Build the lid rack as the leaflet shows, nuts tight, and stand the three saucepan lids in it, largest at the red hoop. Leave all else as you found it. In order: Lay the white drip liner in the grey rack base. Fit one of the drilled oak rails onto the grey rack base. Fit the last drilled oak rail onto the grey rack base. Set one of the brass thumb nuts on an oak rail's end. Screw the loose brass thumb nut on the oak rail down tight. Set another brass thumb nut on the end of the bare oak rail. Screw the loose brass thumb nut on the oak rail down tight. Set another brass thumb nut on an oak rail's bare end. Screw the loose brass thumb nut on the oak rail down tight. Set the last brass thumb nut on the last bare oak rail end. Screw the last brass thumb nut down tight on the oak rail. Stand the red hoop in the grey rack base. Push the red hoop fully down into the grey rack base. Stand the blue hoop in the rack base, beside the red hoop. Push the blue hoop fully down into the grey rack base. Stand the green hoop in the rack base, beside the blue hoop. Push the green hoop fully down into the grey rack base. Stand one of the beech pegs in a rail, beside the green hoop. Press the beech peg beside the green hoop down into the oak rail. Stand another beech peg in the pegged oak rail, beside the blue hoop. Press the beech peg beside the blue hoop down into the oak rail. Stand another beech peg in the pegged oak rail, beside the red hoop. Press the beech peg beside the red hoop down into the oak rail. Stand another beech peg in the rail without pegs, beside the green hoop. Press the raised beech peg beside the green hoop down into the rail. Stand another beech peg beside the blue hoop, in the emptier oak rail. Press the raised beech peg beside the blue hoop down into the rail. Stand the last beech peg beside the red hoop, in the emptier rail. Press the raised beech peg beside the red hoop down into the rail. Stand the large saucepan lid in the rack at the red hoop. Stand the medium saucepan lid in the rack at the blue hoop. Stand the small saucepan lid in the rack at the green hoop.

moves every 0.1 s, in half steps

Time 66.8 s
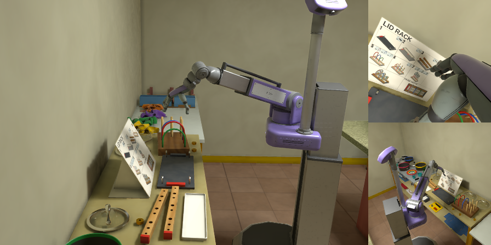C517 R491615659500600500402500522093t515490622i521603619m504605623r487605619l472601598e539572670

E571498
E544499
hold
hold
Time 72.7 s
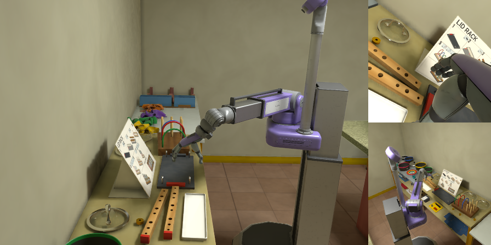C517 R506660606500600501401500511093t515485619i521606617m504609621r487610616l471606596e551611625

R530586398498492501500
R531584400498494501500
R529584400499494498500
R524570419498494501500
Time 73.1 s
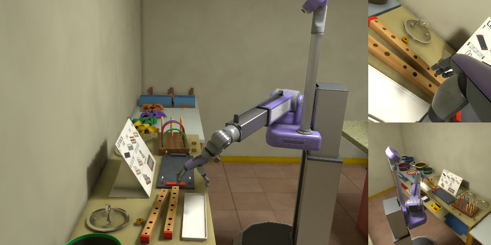C517 R512678585500600501400500506093t515486620i521608617m504609621r487610617l471606596e555626608

R518550439498496501500
R512526467498498501500
hold
R500500500
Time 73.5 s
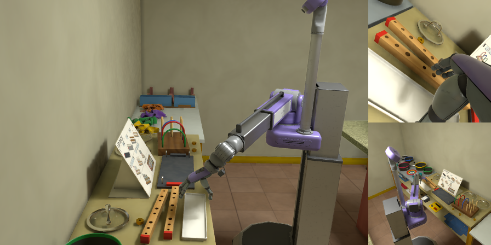C517 R514685576499600500400499504093t515486620i521608617m504609621r487610617l471606596e557632600

hold
hold
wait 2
R501496504
hold
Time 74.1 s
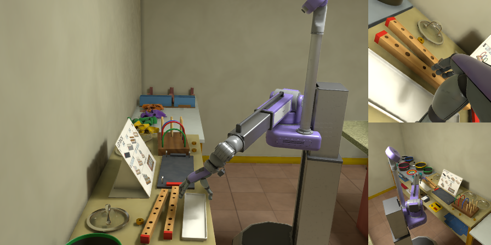C517 R514685576500600500400500504093t515486620i521608617m504609621r487610617l471606596e556632600

R501496504
hold
hold
R500524500
R500552500
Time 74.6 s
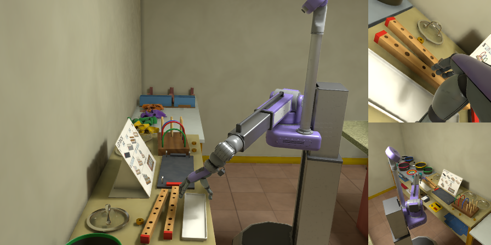C517 R514685576500600500400500504093t515486620i521608617m504609621r487610617l471606596e556633600

R500572500
R500572500500498500500
R500560500
R501546502
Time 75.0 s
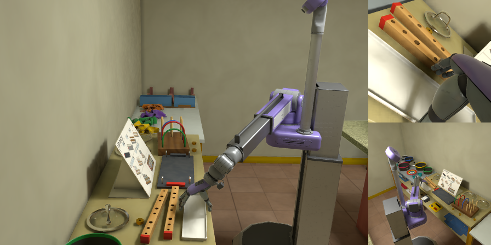C517 R514701576500600500400500503093t515486620i521608617m504609621r487610617l471606596e556646600

R501524502
hold
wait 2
R501498502
R501500502
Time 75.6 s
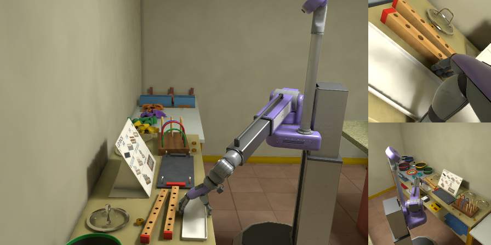C517 R514704576500600500400500503093t515486620i521608617m504609621r487610617l471606596e556649600

hold
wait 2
Rt500503502i500494503m500496502r500498502l500494504
Rt500506502i500493503m500493502r500494503l500493504
Rt500510502m500494502r500491502
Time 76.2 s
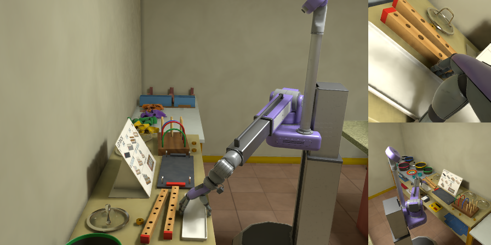C517 R514704576500600500400500503093t515488621i521604619m504606622r487608618l471601599e556649600

Ri500496501m500496501r500493501
Rt500501500i500501499m500496500r500496500l500501500
Rt500497500i500498501m500499500r500495500l500500501
Rt500504501i500495502m500498501r500498501l501497502
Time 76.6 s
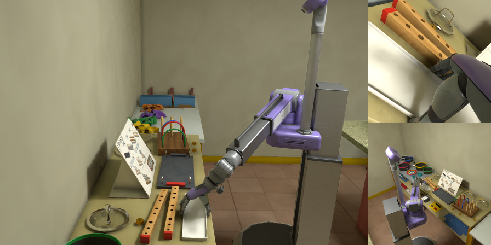C517 R514704576500600500400500503093t515491621i521603619m504602623r488601619l471600599e556649600

R501498502t500512502i500492503m500497501r500498501
R499486504m500496501r500497501
R499466511t500515503i500490503m500493500r500497501l500498501
R495444531m500493500l500497501
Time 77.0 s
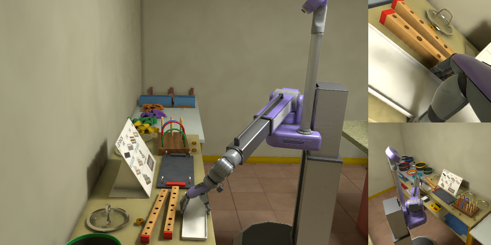C517 R514702577500600500400500503093t515492622i521600620m504600623r487600620l472596601e556647601

R492432561t500516503
R489428590i499493502m500496500r500499500
R488432607t500518502r500501500
R484444614
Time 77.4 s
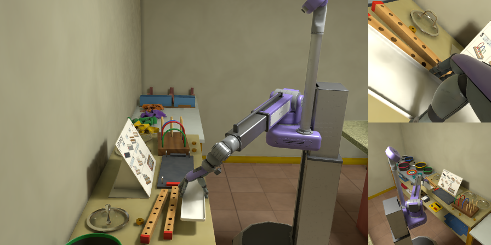C517 R512689592500600500400500503093t515491622i521599621m504599623r487600620l472593602e555635615

R483464623
R484482627502498499500
R483494631
R483498631
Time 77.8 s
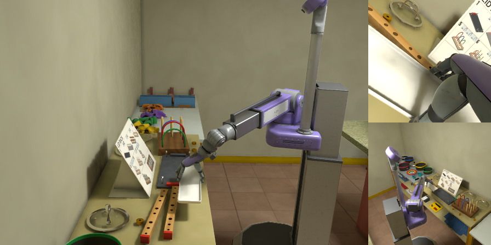C517 R509684617500600500400500502093t515492622i521599620m504599623r487601620l472593602e554631638

R483500629
R483498629500500500500
R483498631
R484500627
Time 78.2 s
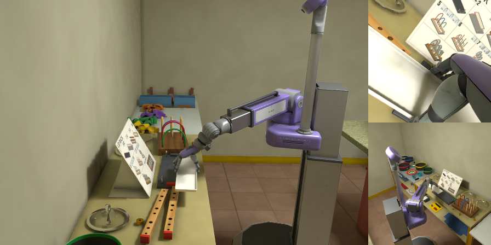C517 R505684642500600500400500502093t515492622i521599620m504599623r487601620l472593602e552631662

R484500627
R487502611
R492502585502498499500
R494502552t500516502i500492502m500494500
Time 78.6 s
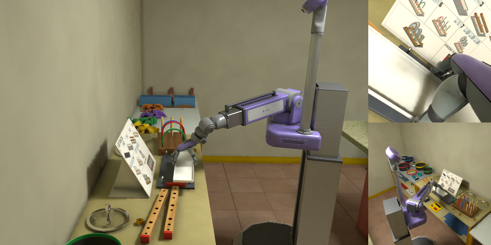C517 R502685662500600500400500502093t515492622i521599620m504599623r487601620l472593602e552631680

hold
R500498506
hold
hold
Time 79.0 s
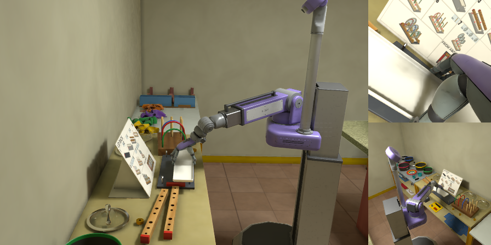C517 R502686667501600500400500501093t515491622i521599620m504599623r487601620l472593602e551632683

R491500524498500501500
R480502548494500502500
R466506572492500502500
R463508579492500502500
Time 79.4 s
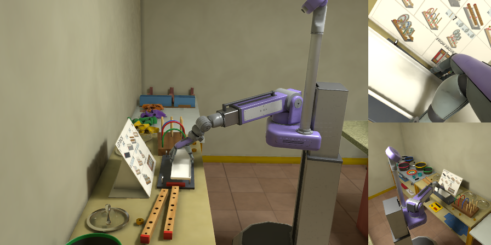C517 R498686674500600497400500501093t515491622i521599620m504599623r487601620l472593602e549633690

R468520569494500502500
R479532551496500501500
R492542526498500501500
R497542509
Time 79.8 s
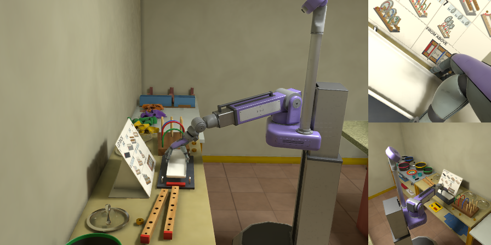C517 R493693685499600494400499501093t515491622i521599620m504599623r487601620l472593602e544638700

R501536502
R503524501
R503518501
R503514501
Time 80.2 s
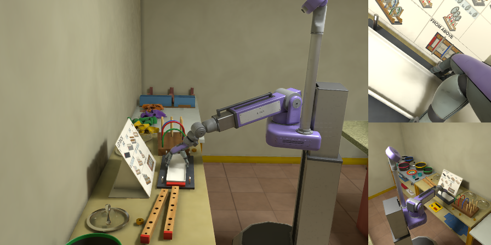C517 R493699685499600494400499501093t515491622i521599620m504599623r487601620l472593602e544643700

R503508501
R503502501
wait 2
Rt500508502i500497501m500497501
Rt500501500i501500500m500501500
Rt500499500i500501500r500501500l500501500
Rl500501499
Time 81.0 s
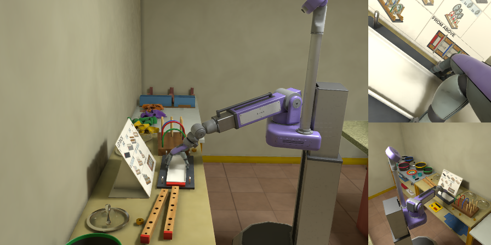C517 R493700685499600494400499501093t515490622i522600620m504600623r487601620l472594602e544644700

Rt500500499i500501500m500501500r500502500l500502499
Rt500499499r500502500l500502499
Rt497496497i500505498m500505500r500506498l500506497
Rt499493497i500507497m500509498r500506497l500509495
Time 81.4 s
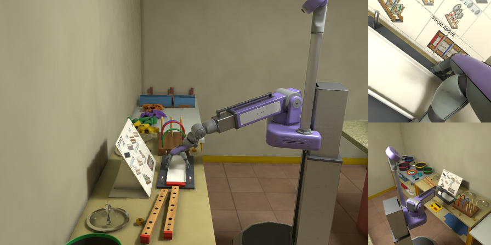C517 R493700685499600494400499501093t514488620i521602619m504602623r487604620l472597601e544644700

Rt500495498i500506497r500505497l500509495
Rt502498499r500503499l500506496
R501488502t501501501
R501472502t501502501r500501500
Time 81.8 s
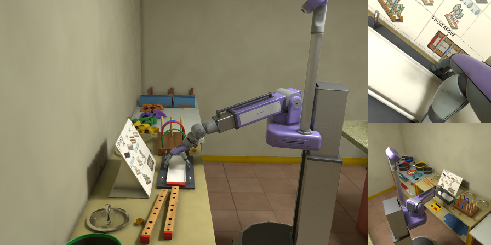C517 R493700685499600494400499501093t515483618i521608617m504610621r487610617l472606595e544644700

R501458502t500502501
R501454502
R503464501
hold
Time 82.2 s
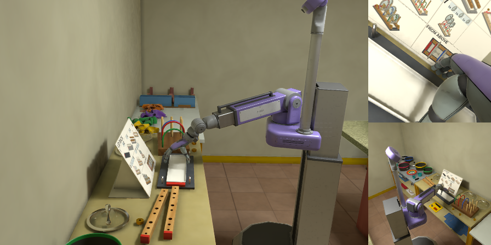C517 R493692685499600494400499501093t515485619i522608616m504610621r487610617l472606595e544638700

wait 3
R501498502
hold
hold
Rt500501501i501499501m501499500r500494502l500498501
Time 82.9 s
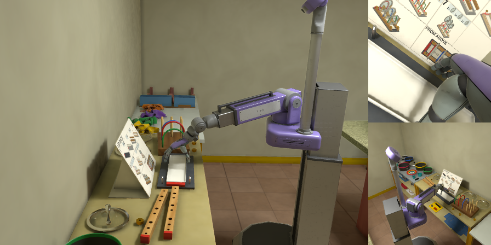C517 R493692685499600494400499501093t515485619i522608617m504610621r487610617l472606595e544637700

Rt500503502i501497502m502498501r500466503l500483508
Rt500504502i502496502m502496501r502437487l504454506
Rt500504502m502496502r503434466l508437488
Ri501498501r503457463l509446470
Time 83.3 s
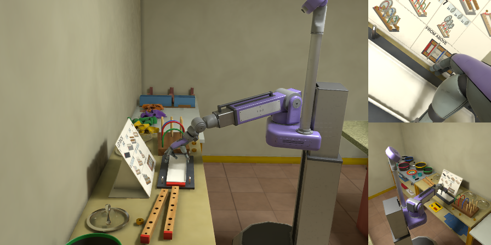C517 R493692685499600494400499501093t515489622i523604619m506606622r489541599l477550597e544637700

Rr502482471l506472473
Rr501496491l504490482
Rr500499497
R490492489500504500500t500503500i500497501m500497500r500499496l502499496
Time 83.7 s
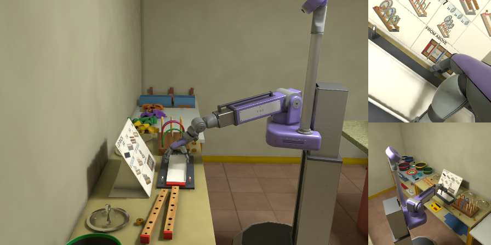C517 R493692685499600494400499501093t515490622i524604619m506605623r491532582l482532572e544637700

R467482464500512500500t500507500i500494502m500493500
R451474446502518499500t500510500i500491503m500490500l500500499
R448472443504520499500t500510500i500490503m500489500
R461478456502516499500t500510500i500490502m500489500
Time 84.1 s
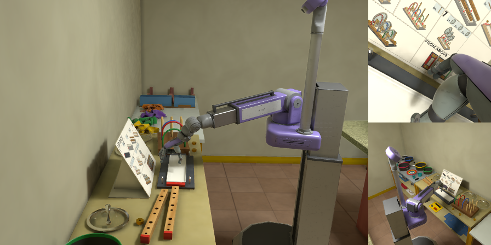C517 R484687675499600496401500513077t515501622i524593622m506593623r491532579l482532570e536634689

R480486477t500510500i500490502m500489500
Rt500510500i500489501m500489500
R503498503501500502500t500508500i500489500m500490500
Rt500506500m500495500
